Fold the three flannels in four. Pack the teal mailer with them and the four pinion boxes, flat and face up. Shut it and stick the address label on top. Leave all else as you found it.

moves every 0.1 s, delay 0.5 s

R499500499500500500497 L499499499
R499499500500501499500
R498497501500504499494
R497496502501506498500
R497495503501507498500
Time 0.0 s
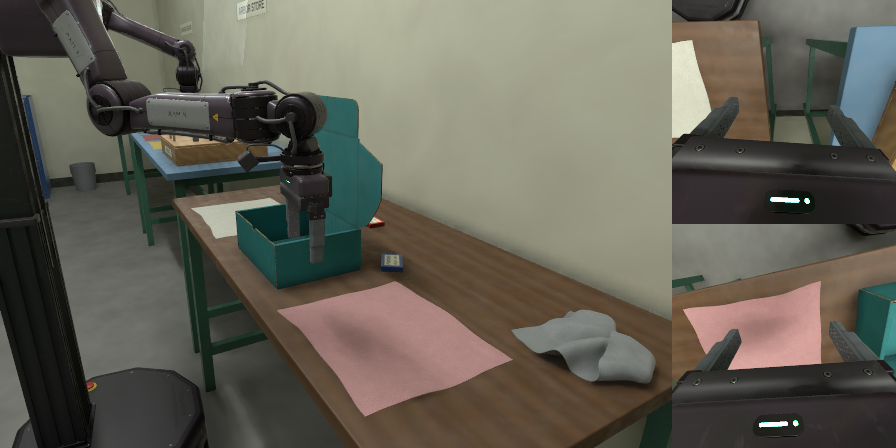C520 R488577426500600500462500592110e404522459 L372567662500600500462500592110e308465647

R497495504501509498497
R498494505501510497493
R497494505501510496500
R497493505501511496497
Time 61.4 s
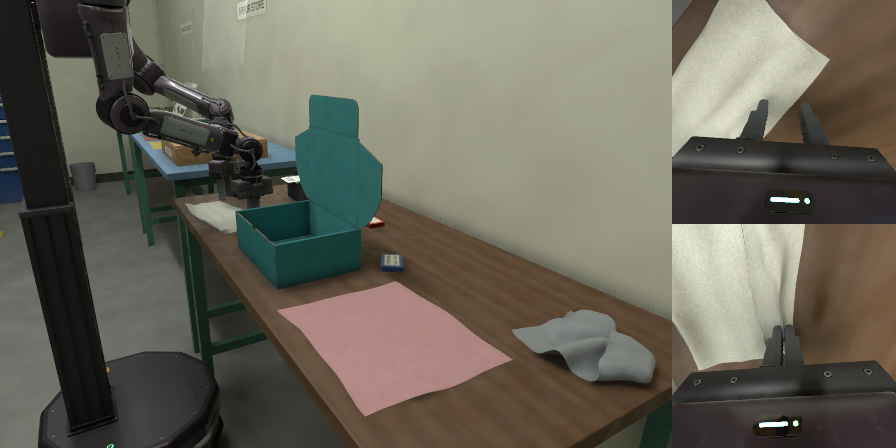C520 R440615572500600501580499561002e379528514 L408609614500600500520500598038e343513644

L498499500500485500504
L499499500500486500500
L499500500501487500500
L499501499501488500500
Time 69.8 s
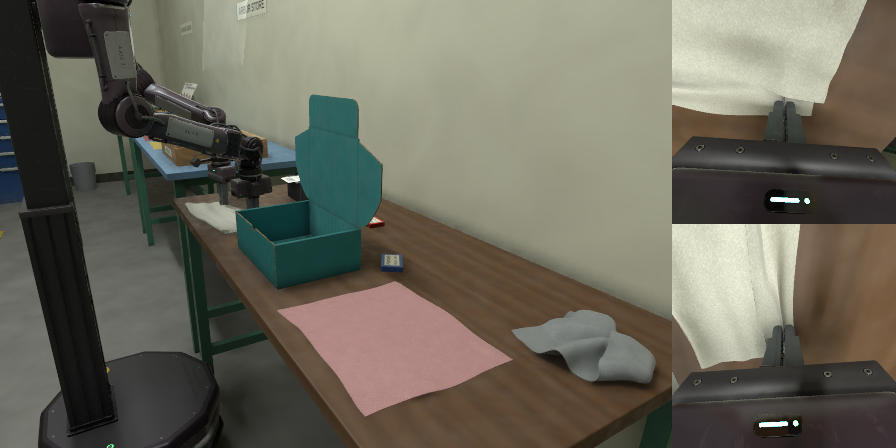C520 R439614572500600501580499560002e385530504 L406613616501600501437500577002e336519638

R493474497503502497500 L496474498504502496500
R494474497502502496500 L494474497504502496500e492494507
R492473497502502496500 L494473497504502495500
R492472496502503496500 L495473497503502495500
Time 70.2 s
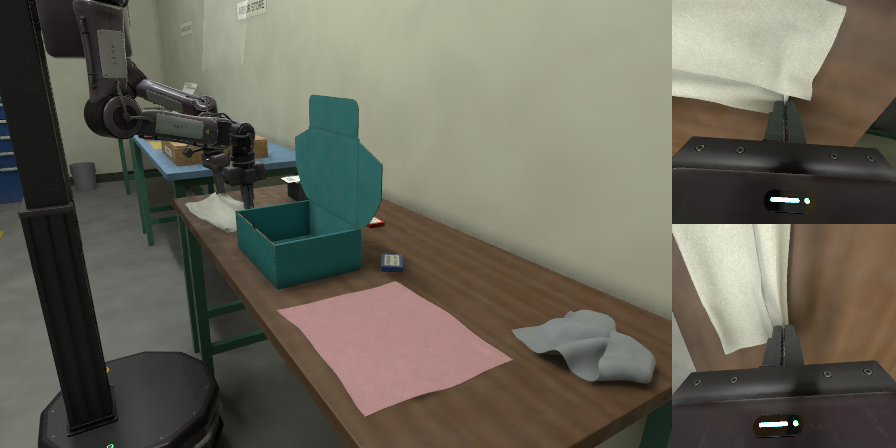C520 R436603571505600504581493558002e381530498 L404603616509599507438500578002e329517642

R491472495503503497500 L494473496503503495500
R491471495503502497500 L493472496504503495500
R491471496502502496500 L493472496504502496500
R491472495502503496500 L493472496503502496500
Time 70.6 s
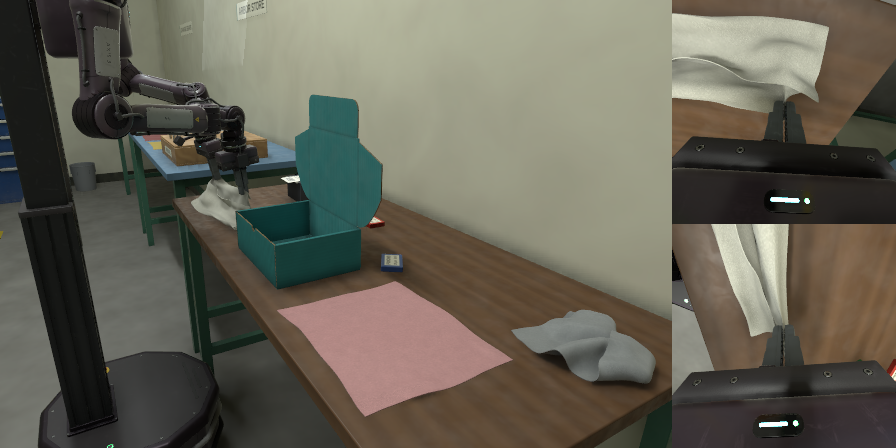C520 R433591570511599507582487555002e379529490 L402591615516598513440500580002e323514645

R492474495502503497500 L494473496503502496500
R491476495502502497500 L493475495503502497500e491514478
R491478495 L495476494502502497500e482526453
R491480494501500498500 L494477495502502497500e472530430
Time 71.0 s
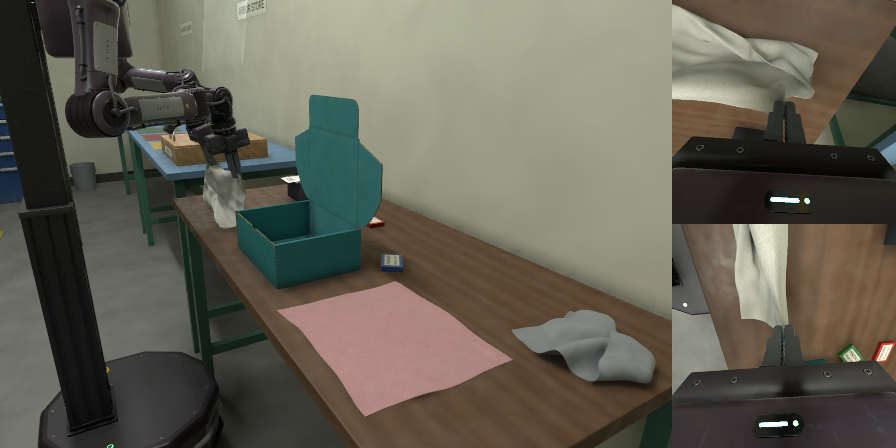C520 R429578568517598511584480551002e381527482 L400578614525595517444500583002e318511647

R489481494501500498500e511495490 L490478496502502498500e472523425
R489481494502500498500e511493491 L489478497502501499500e478511435
R490482494e512493492 L491478497502501499500e483503450
R491484495501500499500e512494494 L493479497502502499500e486499465
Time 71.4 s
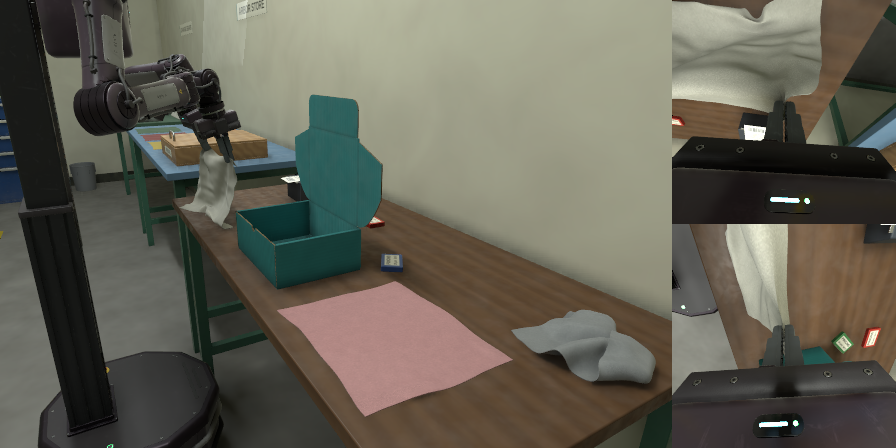C520 R426567566522597513584474548002e390524474 L397566612531593519447501585002e314514642

R491485496500501498500e511494494 L494481497e488497476
R492488496e509495496 L494484497501501499500e490496484
R494491496500500499500e507497497 L495488498e493497491
Re503499498 L497494499e497499496
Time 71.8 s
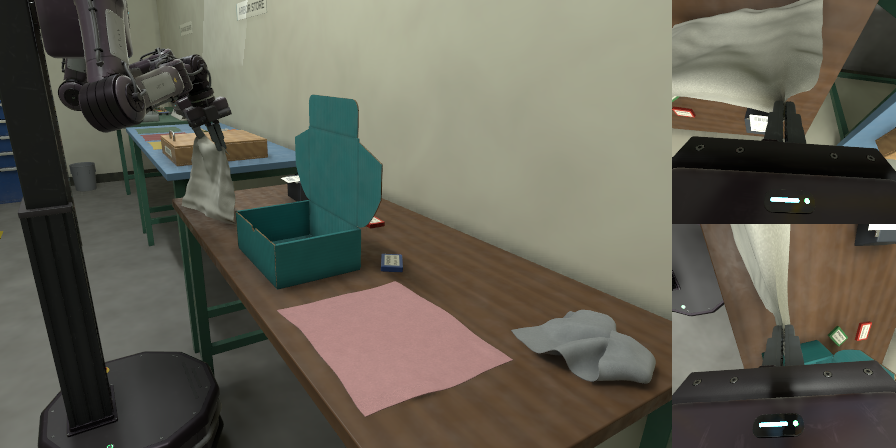C520 R422559564525596514583471547002e396521469 L394558611534592520449501586002e302524613

L499498499e500500499
R499500500 Le501501501
hold
hold
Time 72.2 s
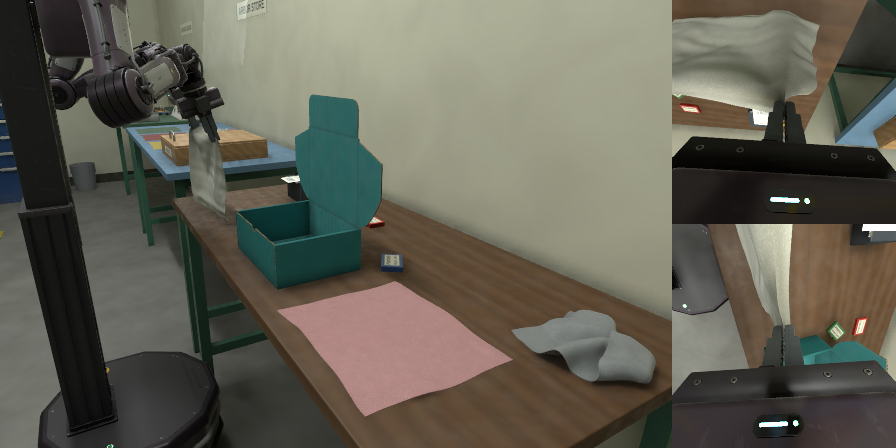C520 R418553562527595515583469546002e401518466 L391549610536591521451500587002e296522600

hold
R498499500 L498500499
hold
L498500500
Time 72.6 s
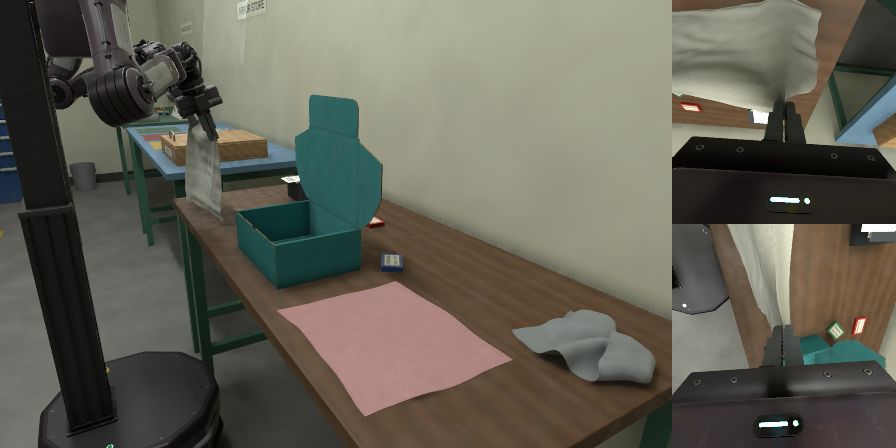C520 R418552562527595515583469546002e402518466 L391548610536591521450500587002e295522599

hold
hold
hold
hold
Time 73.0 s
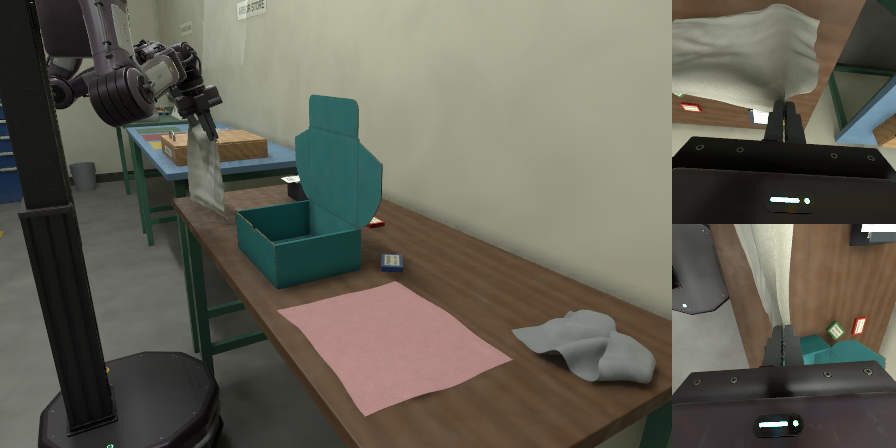C520 R417552562527595515583469546002e402518466 L391548609536591521451500587002e295522599

hold
hold
hold
hold
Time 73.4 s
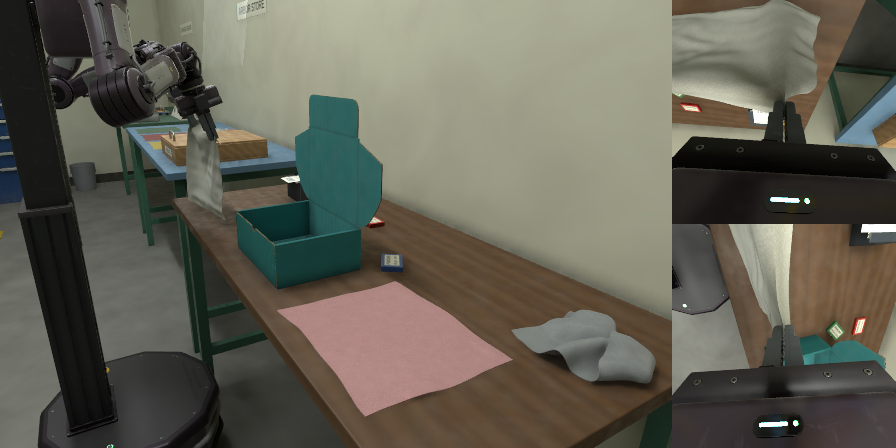C520 R417552562527595515583469546002e402518466 L391548610536591521451500587002e295522600

hold
hold
hold
hold
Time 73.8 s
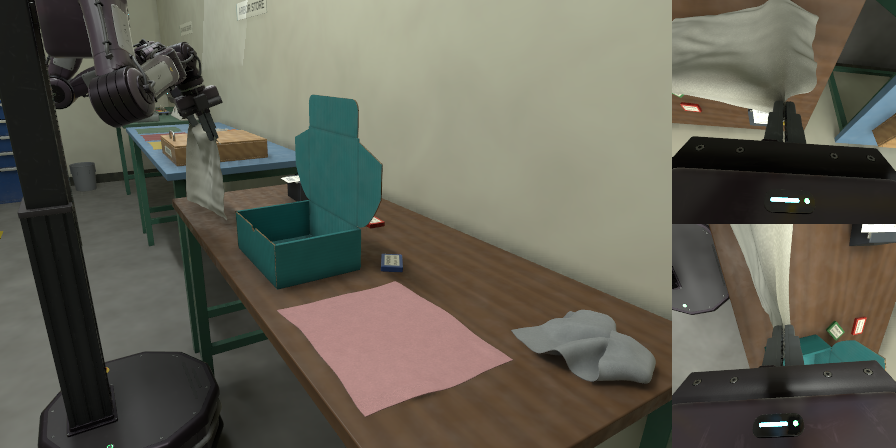C520 R417552562527595515583469546002e402518466 L391548610536591521451500587002e295522600

hold
hold
hold
hold
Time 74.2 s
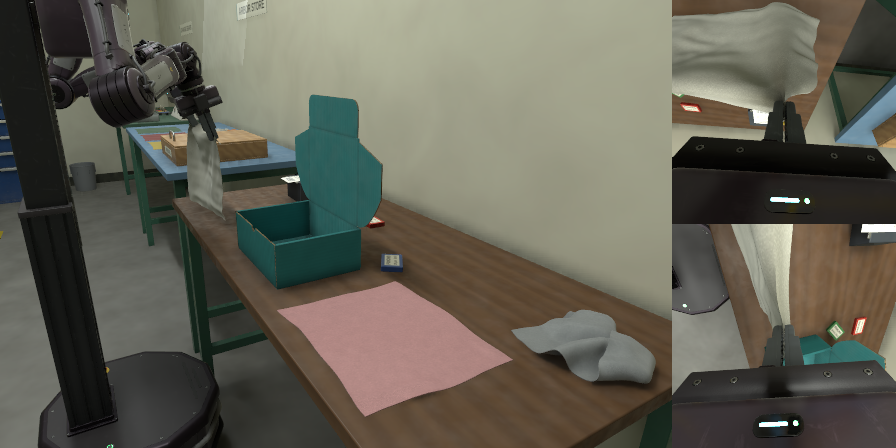C520 R417552562527595515583469546002e402518466 L391548610536591521451500587002e295522600

hold
hold
hold
hold
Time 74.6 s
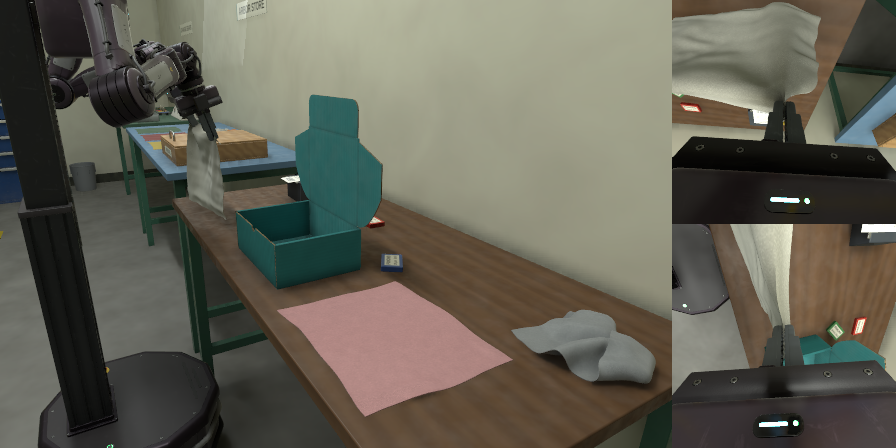C520 R417552562527595515583469546002e402518466 L391548610536591521451500587002e295522600

R497504499500500501500 L497503498
R494509497 L494508496
R491512496500500501500 L492512496499501501500e492493532
R491514495499500502500 L491516495498501502500e494491531
R492516495499500502500 L492517495498500503500e496491536
R494518496499500502500 L494518496
R498519499499500502500 L498519498498500502500
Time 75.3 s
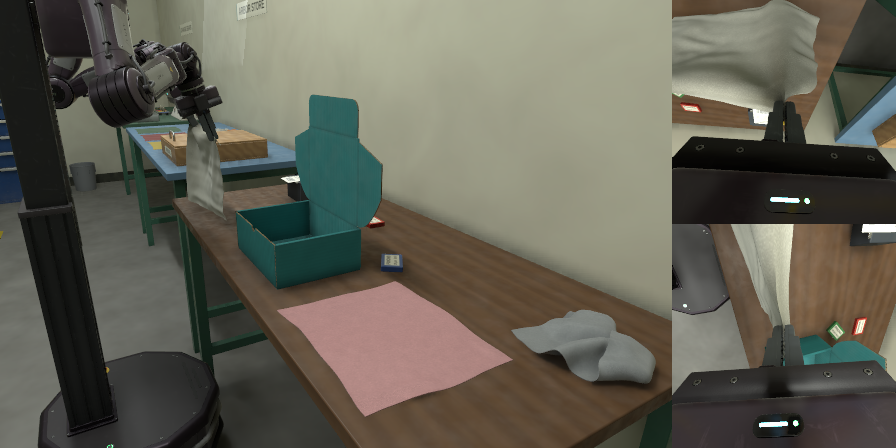C520 R417553562526595515583470547002e402518466 L390549609536591521450500587002e294521602

R502518502499500502500 L503519502498500502500
R506519504499500502500 L507520503498500502500
R509520505499500502500 L510521506499501502500
R512521506499500502500 L513522508498501502500
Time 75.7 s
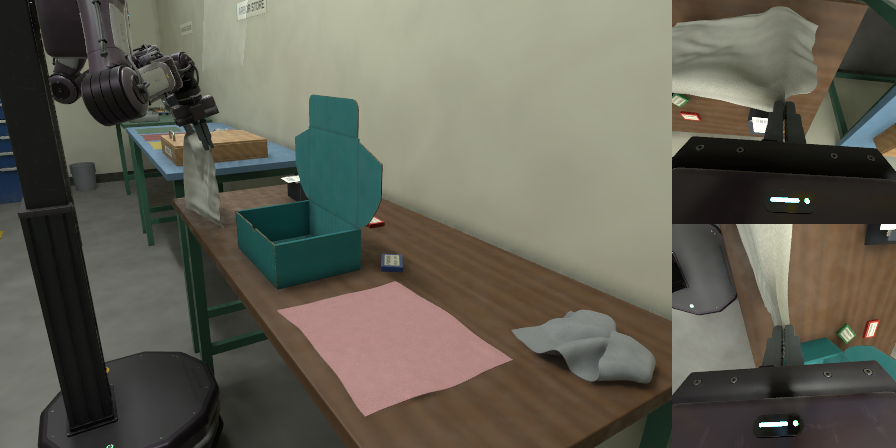C520 R414559560524596514584472547002e400517463 L387555608533592519451499587002e292518618

R514522507499500502500 L515523509498500502500
R516523509499500502500 L517523510499500502500
R517522509499500502500 L519522510499500502500
R518521510499500502500 L520522511498500502500
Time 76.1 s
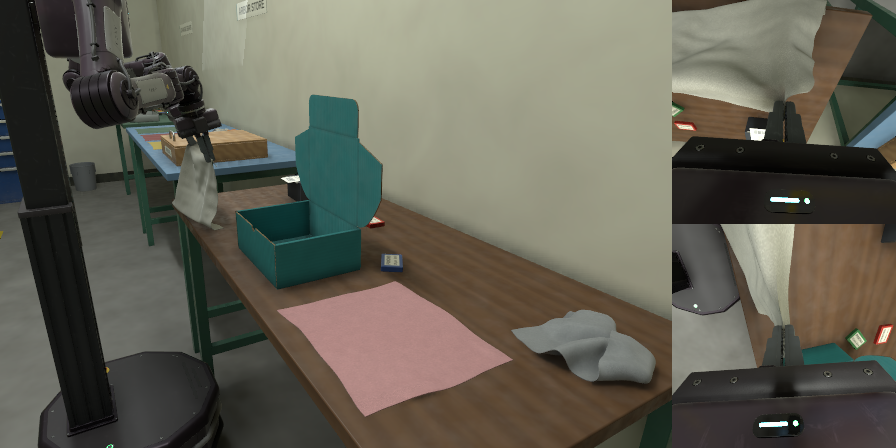C520 R415568561520597512585476547002e394520465 L388564608530594518451500587002e298514633

R517521510499500502500 L519522510498500502500
R517520509499500502500 L518521510499500502500
R516519508499500502500 L518520509499501502500
R515518508498500502500 L517520509499501502500
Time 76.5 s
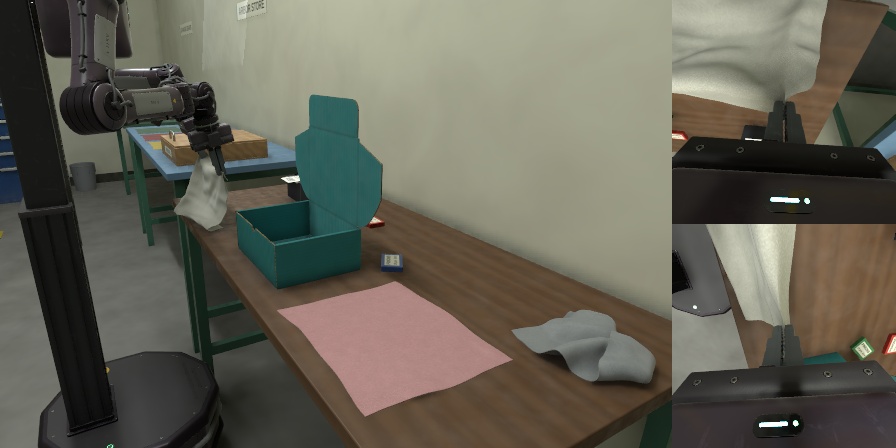C520 R421578564517598510586481548002e384524473 L395575612527595516451499587002e306514640

R515517509498500502500 L517520509498500502500
R517517509499500503500 L517520510498500503500
R517517509499500503500 L518520510499500503500
R517517510498500503500 L519520510499500502500
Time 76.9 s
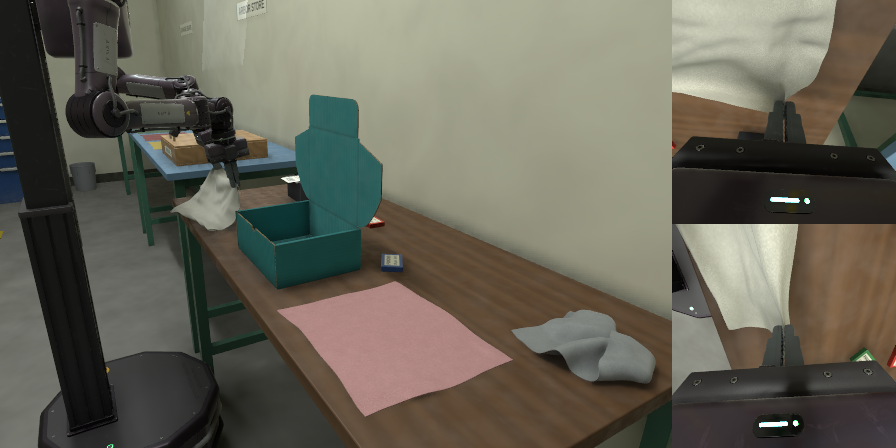C520 R429588569513599508586485548002e380528484 L404585617523596513450500587002e314516640

R517517510498500503500 L519519510498500502500
R517516509499501503500 L518518510498500503500e528500498
R516515508499500503500 L517517509498500503500
R515513508499500503500 L516516509498500503500
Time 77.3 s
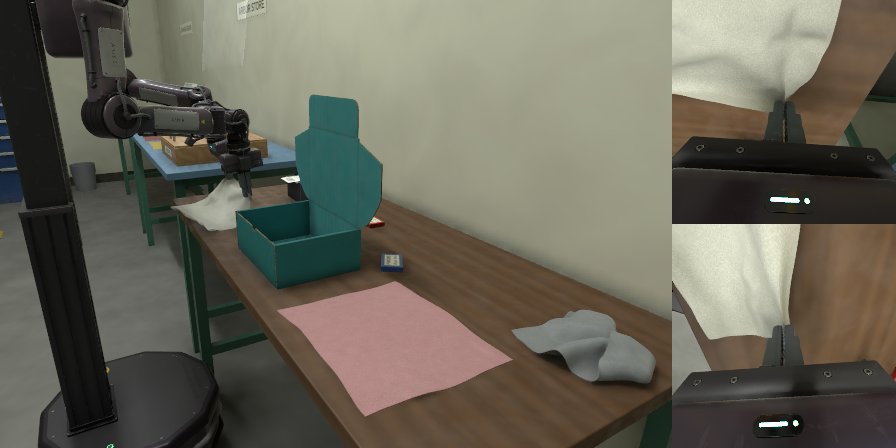C520 R437596573509599505587490549002e382529495 L412595622519598511451500587002e323518639

R514512507499500502500 L515515508498500503500
R511511506499500501500 L513512507498500504500
R509510505 L511510505498500504500
R507508503500500500500 L509508505498500504500
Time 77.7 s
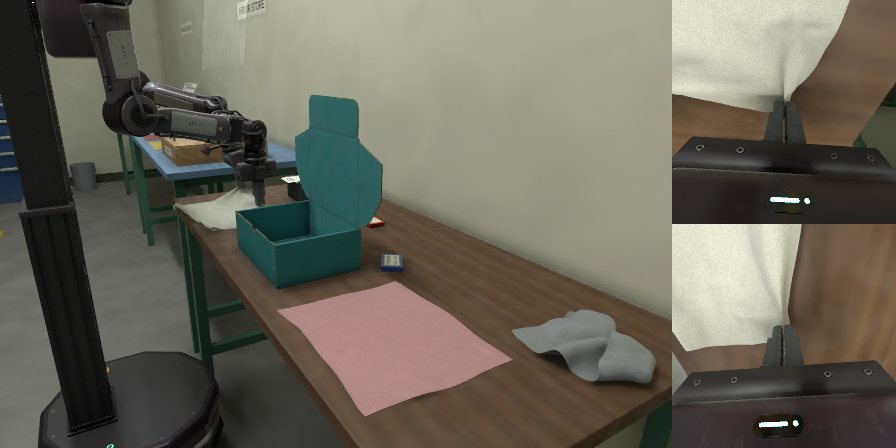C520 R445604578504600502587495549002e388529507 L421604627515599508451500587002e335519637

R505507502 L507506504498500505500
R503506501 L506504503497500505500
R503505501 L504503501498500504500
L502501500499500502500
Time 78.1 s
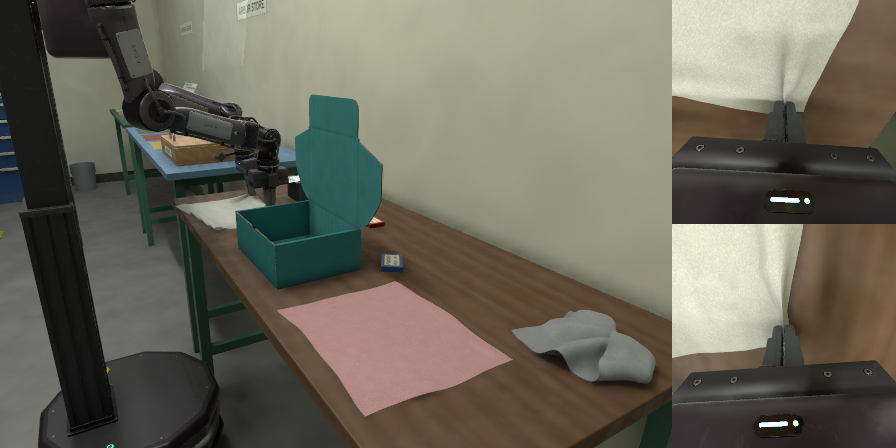C520 R451610581500600500587500549002e394527515 L428611631509599505451500587002e346518634

hold
hold
hold
R500499499
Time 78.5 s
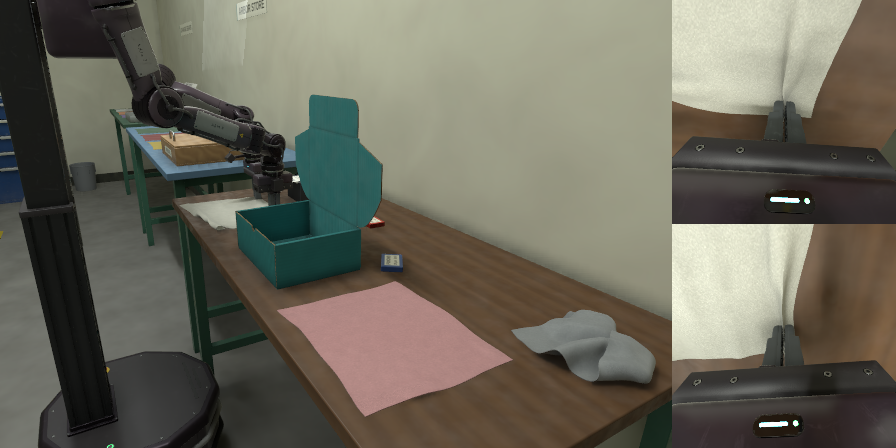C520 R454614583500600500587500549002e397526519 L432614633501600501451500587002e358516631

hold
R500500500
L499500499
R499500499
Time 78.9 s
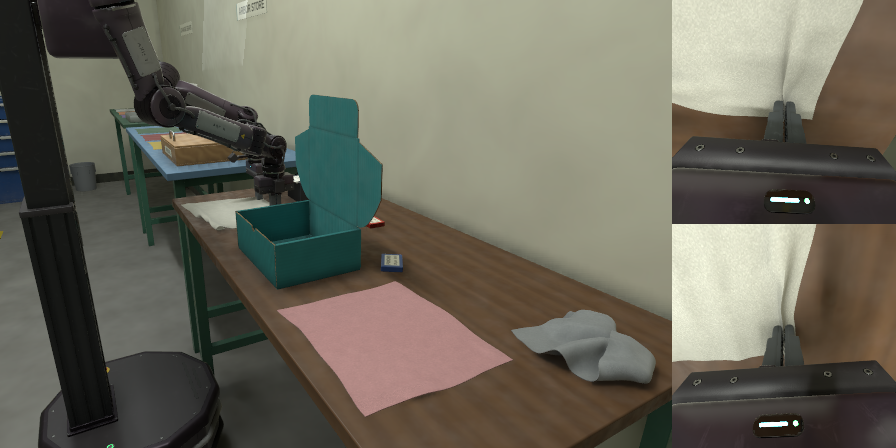C520 R454615583500600500587500549002e398526520 L433615633500600500451500587002e360515631

R499501499500500500510 L499500499500500500510
R500501499500500500507 L498500500500500500507
R501501500500500500512 L498500501500500500512
R502501500 L497500502
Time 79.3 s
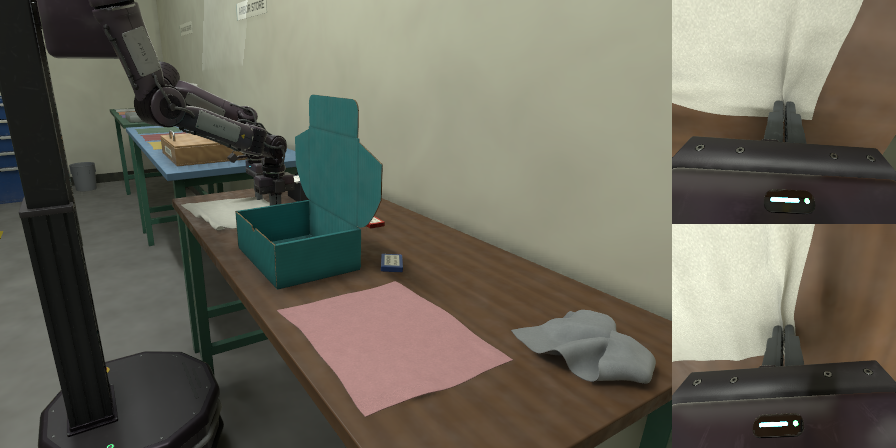C520 R454615583500600500587500549002e398526520 L433615633500600500451500587002e360515631

R502501500500500500511 L497500502500500500517
R502501500 L498500502
R501501500500500501506 L497500503500500500516
R502501501 L497500502
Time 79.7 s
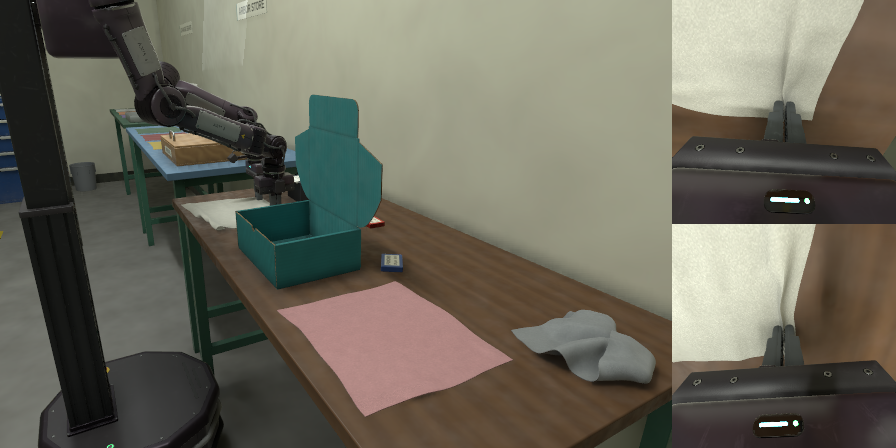C520 R454615583500600500587499549002e398526520 L433615633500600500451500587002e360515630

R502501501500500500506 L497500502500500500506
R502501500 L498500502
R502501499500500500506 L498500502500500500505
R502501500 L497500502
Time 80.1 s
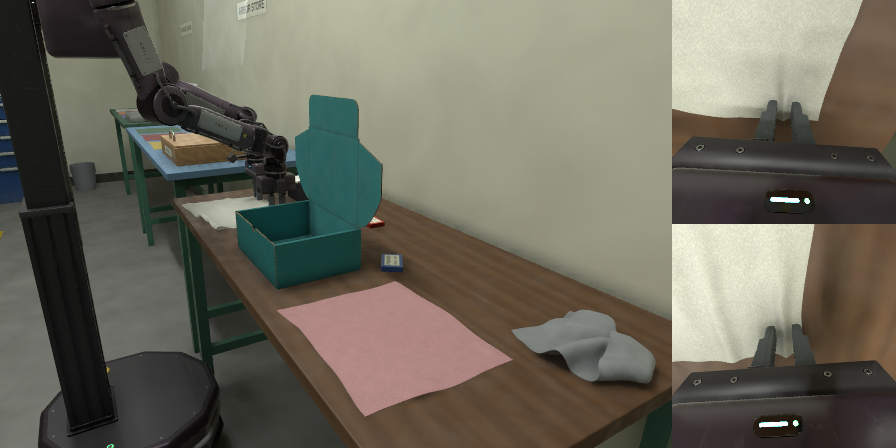C520 R456615584500600500587499549019e399525521 L432615634500600500451500587019e360515631

R502501500500500500506 L497500502501500500506
R502501500 L497500502
R502501500 L497500503
R501499499 L497498502500501501500
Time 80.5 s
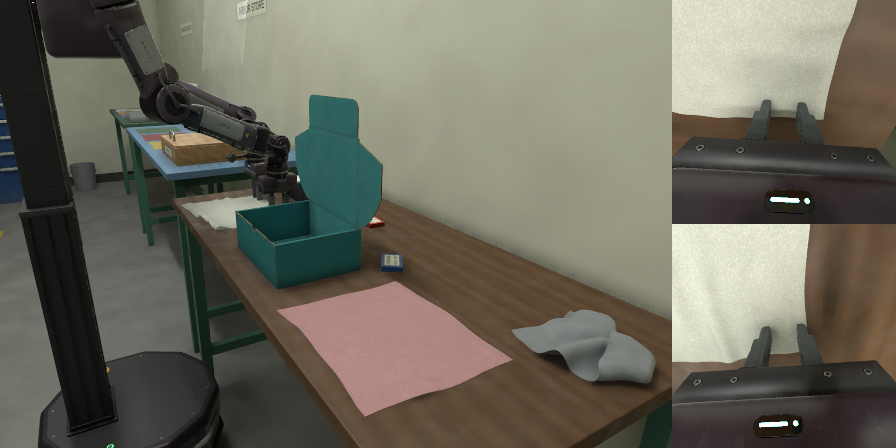C520 R457615585500600501587500549031e401524522 L431615636500600500451500587031e359515632

R499496498 L497495501500502501500
R498492497 L497492499500503500500
R497489497 L496489497500504500500
R496488497 L496488497500505500500
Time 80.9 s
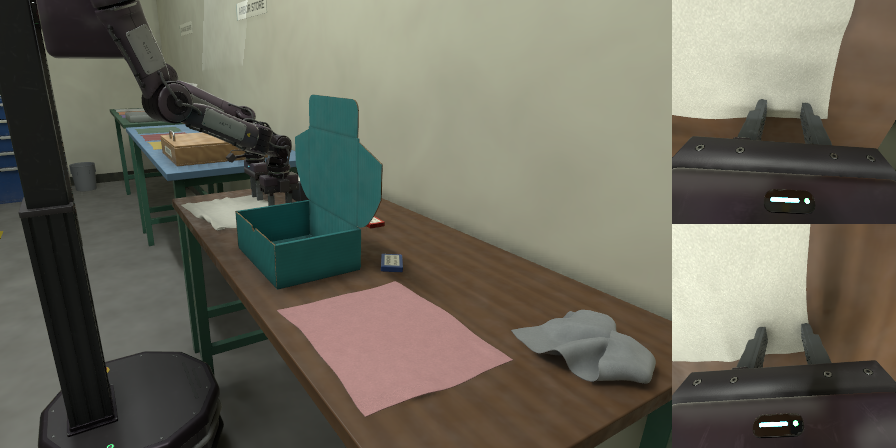C520 R458615585500600501587500549042e402524523 L431615637500600500451500587042e358515632

R495489497 L496488497500506500500
R496490497 L496489497500506500500
R495491497 L496490496500507500500
R495490497 L495491496500509500500
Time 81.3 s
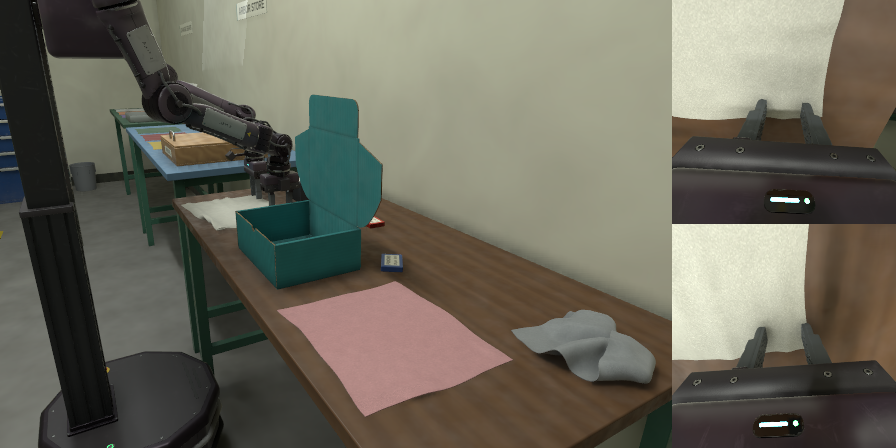C520 R458614585500600501587500549042e401524522 L430614637499600500453500588042e357515633

R494490496 L493491496500510500500
R493491495 L492490495500511500500
R492490495 L492490494500512500500
R492490495 L491490495500513500500
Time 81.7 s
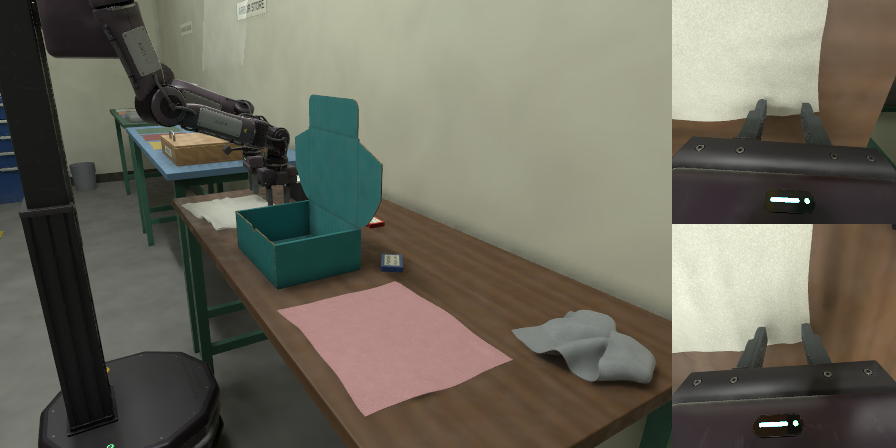C520 R456609584500600501587500549042e398526520 L428609636500600500461500592042e354515635

R492490494 L491490494500514500500
R491491494 L491490494500515500500
R490491494 L491490494500515500500
R490491494 L490490494500516500500e497495508
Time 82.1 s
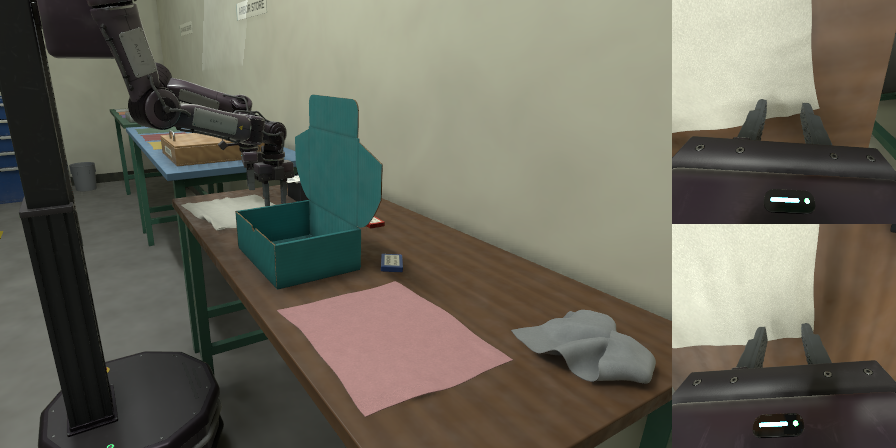C520 R454605583500600501587500549042e395527517 L426605635500600500476500597042e351515637

R490490493 L489490493500517500500
R490490493 L490490493500517500500
R490491494 L489491493500517501500
R490491494 L489491493500517501500
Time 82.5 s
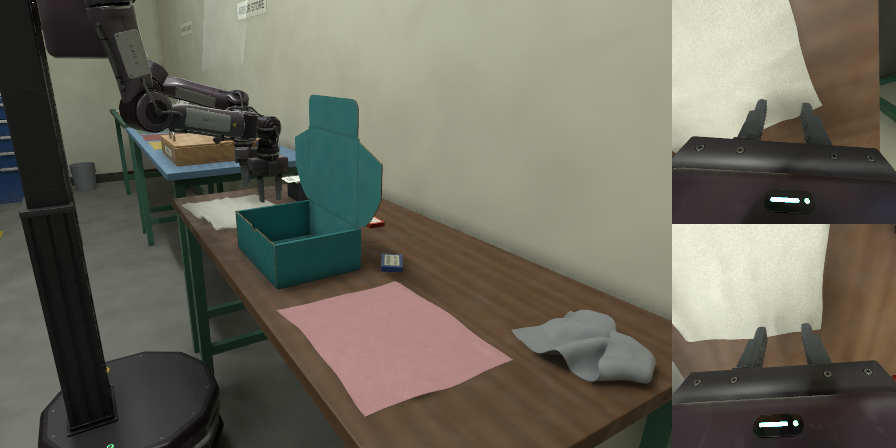C520 R450601581500600501587500549042e392528513 L422601633500600500497500600042e348515640

R490491493 L490491493500518500500
R490492493 L489491493500517500500
R490492493 L489491494500517500500e496494508
R490492494 L490492494500517500500e499491512
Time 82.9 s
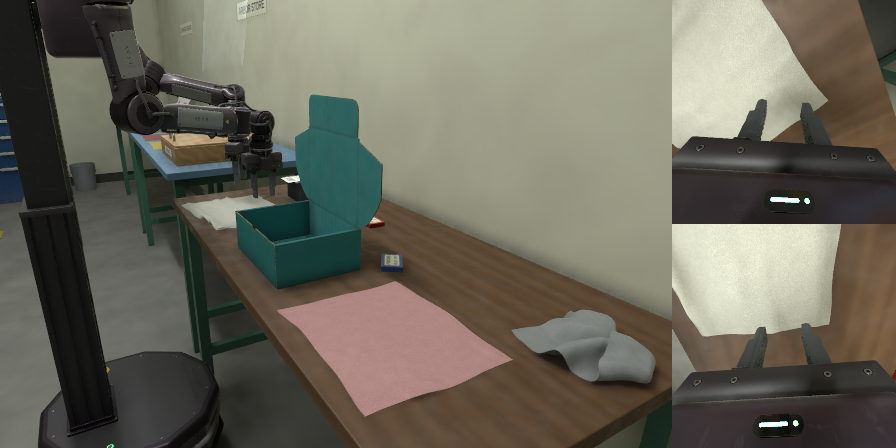C520 R446597579500600501587500549042e388529509 L418597630500600500523500597042e345513643

R490492494 L491492494500516500500e501488513
R491493494 L491493494500515500500e501488513
R492493494 L491493494500514500503e502488512
R491494494 L491493494500513500500e502488511
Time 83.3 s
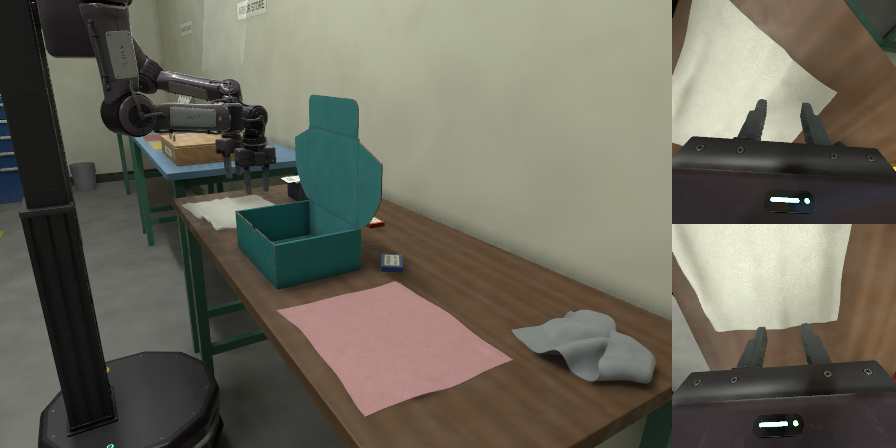C520 R442593576500600501587500549042e385529505 L413593628500600500548500588042e342512646

R492494495 L492493494500513500500e503487511
R493494495 L493494495500511500500e504488510
R494495495 L494495496500510500500e504488509
R495496496 L494495496500509500500e504489507
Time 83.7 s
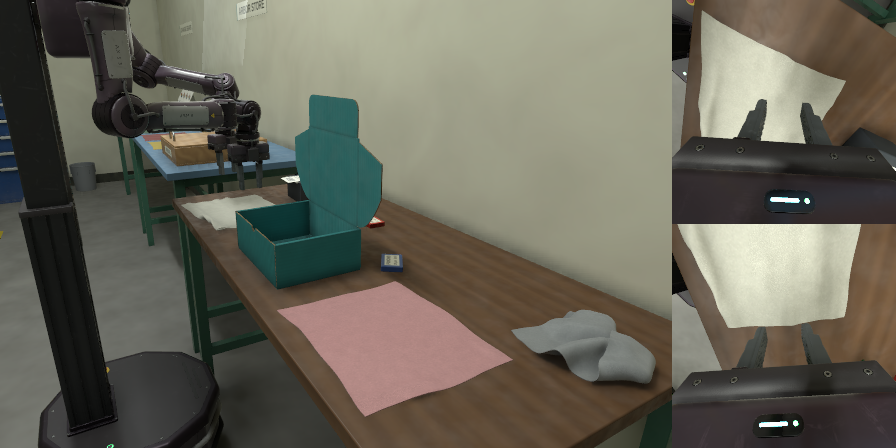C520 R438590574500600501587500549042e383530501 L409590625500600500568500573042e341507651

R496496497 L495495497500507500500e503492505
R497497498 L497497497500505500500e503495503
L498499498
hold
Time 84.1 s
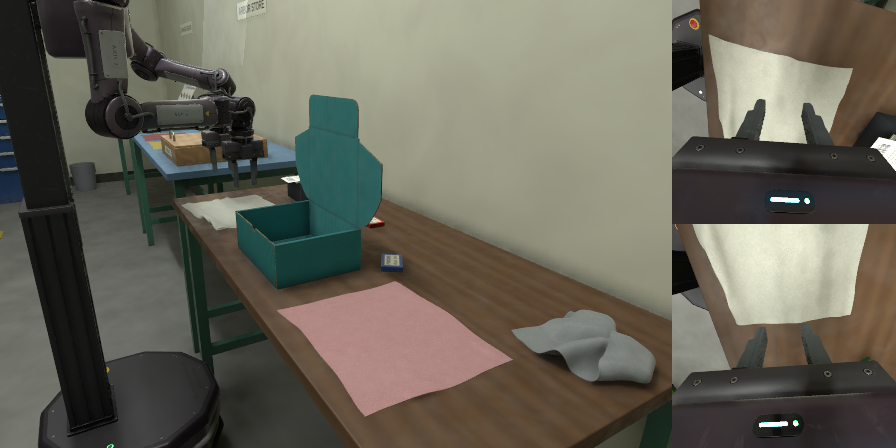C520 R434587572500600501587500549042e381530498 L406587623500600501581499559045e342502656

hold
R499499499
hold
hold
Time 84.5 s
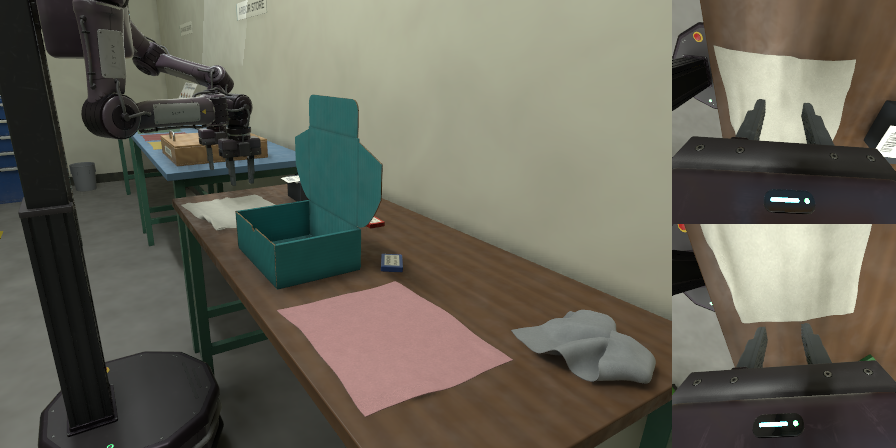C520 R433586571500600501587500549042e380529497 L404585622500600500587499549045e342498659

L500499499
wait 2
R500501499 L500500499
R500506499 L499506500
R501512500 L498513501500499500500
R501519501500499500500 L497519503
R501523501 L497523503500499500500
R501526501500499500500 L497526504500499500500
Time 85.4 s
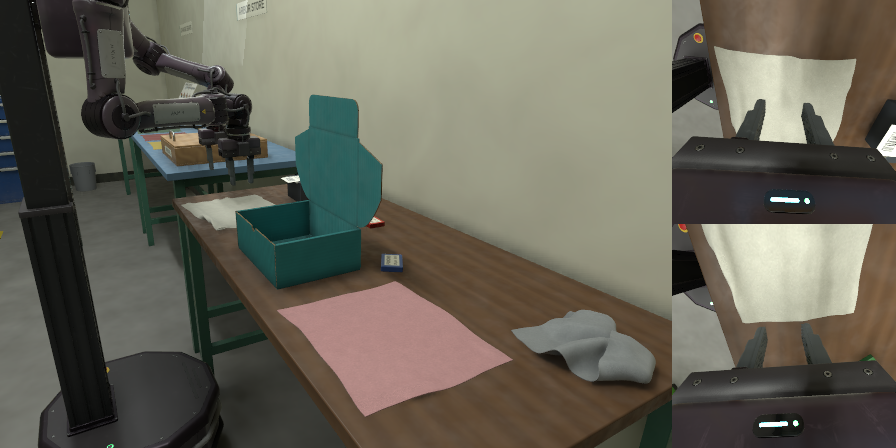C520 R432586571500600500587500549042e380529497 L404585622500600500587500549045e342498659

R502528501 L497527504500499500500
R502527501500499500500e506500506 L496526503500499500500
R501524501500498500500 L497524503500499499500
R501521500 L498521502500499499500
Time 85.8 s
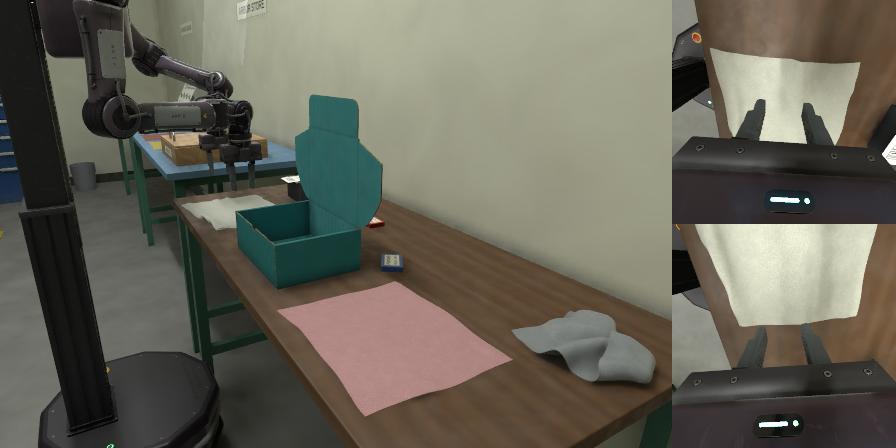C520 R433591572500600500587500550042e380530498 L403591623500600500587500550045e342499658

R500516500 L498516501
R499512499 L499512500
R500509499 L499509499
R500507499 L500507499
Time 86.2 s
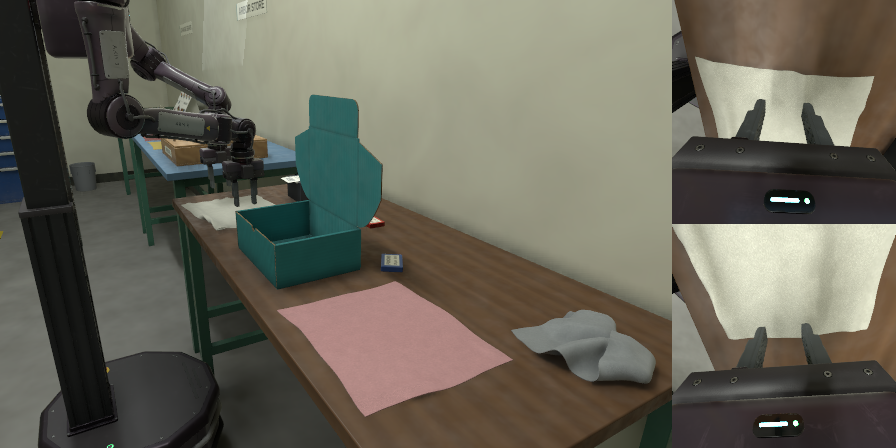C520 R434603573500600500586500551042e382530501 L402603625499600500586500551045e341502656

R500506499 L500506499
R500505499 L499505499
R500504499 L499504499
R499503499 L500503499
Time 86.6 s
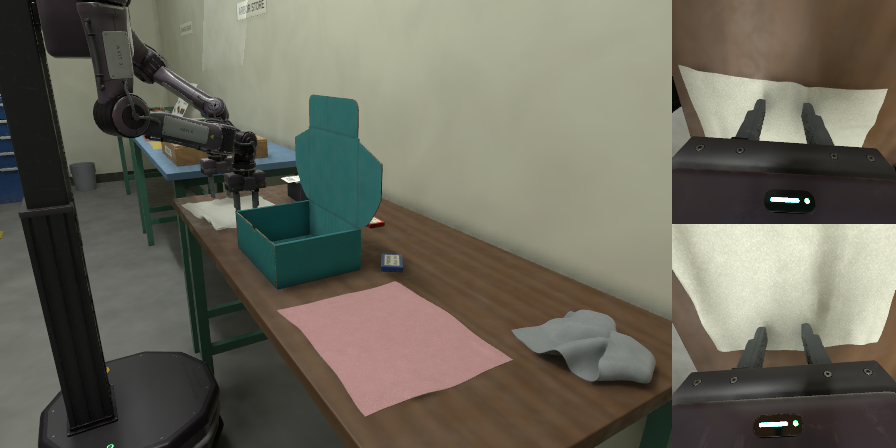C520 R434611573499600500585501552042e383530503 L402611626500600500586500552045e341505654

R499503499 L500502499
L499501499500499500497
L499501499500499500509
R499501499500500500500
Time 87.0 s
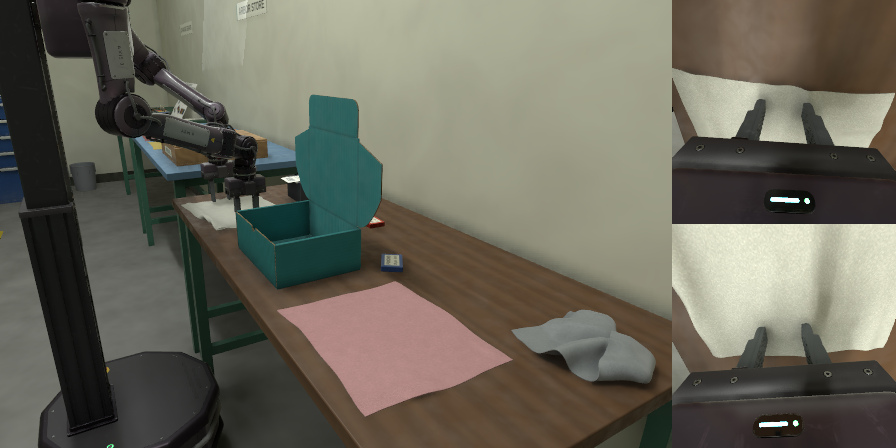C520 R434614573499600500585501552042e384530504 L402614627500600500586500552045e342506653

R499501498500500500496 L500500499500500500504
hold
L499501499500500500504
hold
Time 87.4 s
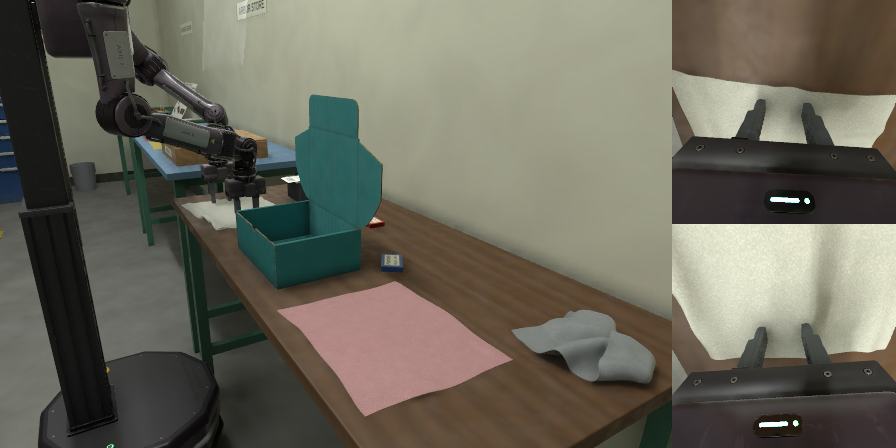C520 R434615573500600500586500552042e384530504 L402615626500600500585500552045e342506652

hold
hold
R499501499500500500494 L499500499500500500495
hold
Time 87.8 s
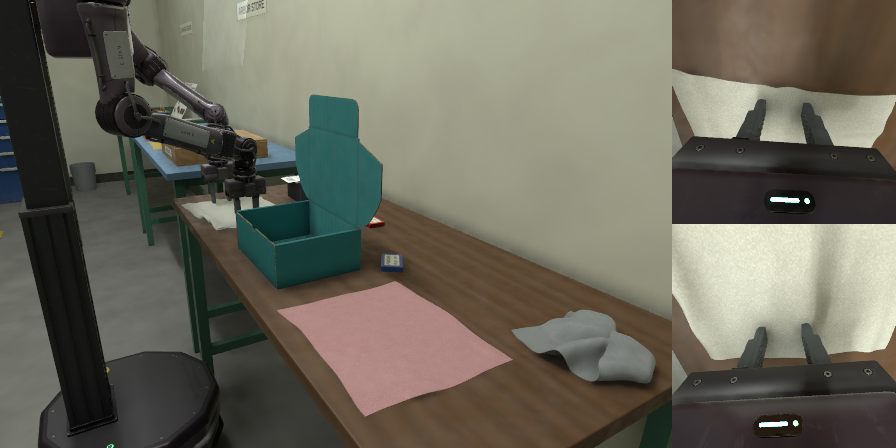C520 R434615573500600500585500552042e384530504 L402615626500600500585500552044e342506652

hold
hold
R499501498500500500494 L500501499500500500494
hold
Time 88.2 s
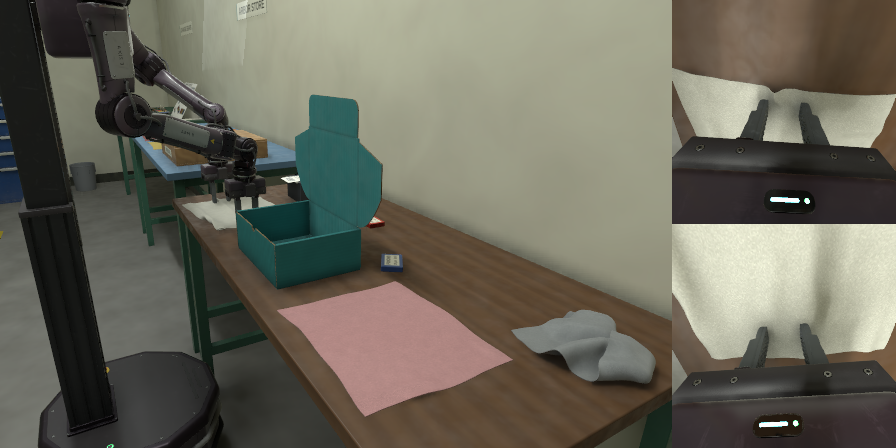C520 R434615573500600500585500552038e384530504 L402615626500600500585500552038e342506652

hold
hold
R499501498500500500495 L499500500500500500494
hold
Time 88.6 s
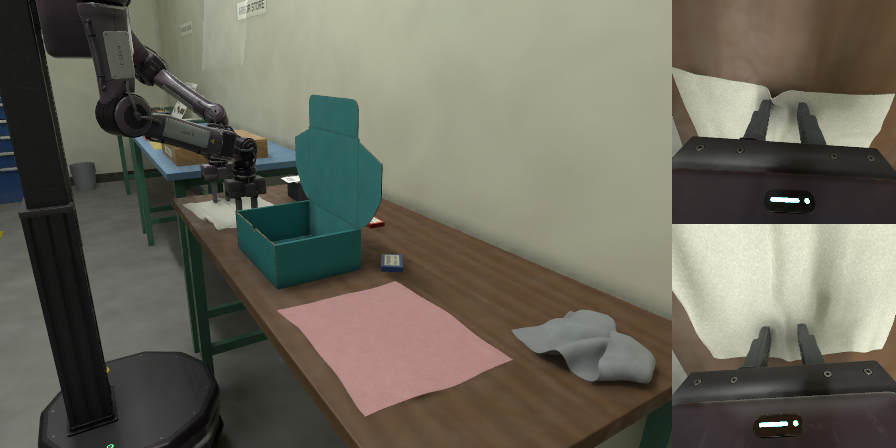C520 R434615573500600500585500552027e384530504 L402615626500600500585500552027e342506652

hold
hold
R499501499500500500494 L499501499500500500495
hold
hold
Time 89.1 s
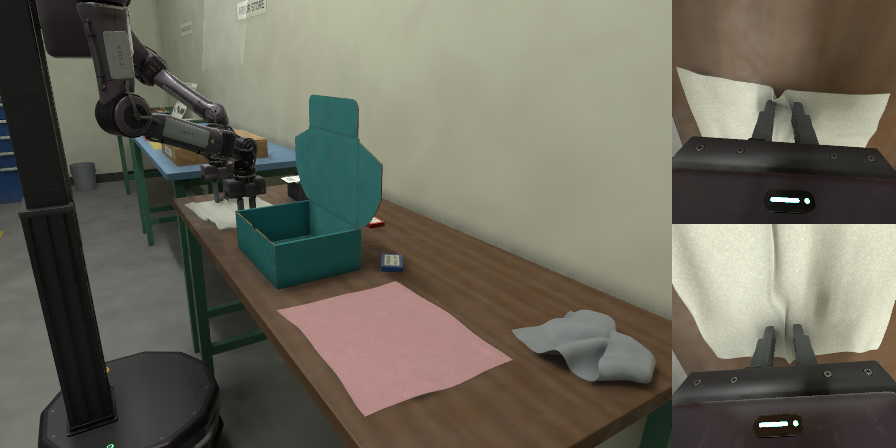C520 R434615573500600500585500552022e384530504 L402615626500600500585500552021e342506652

hold
R499501498500500500495 L499500499500500500494
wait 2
R499501498500500500496 L499501499500500500497
L499501499501500500497
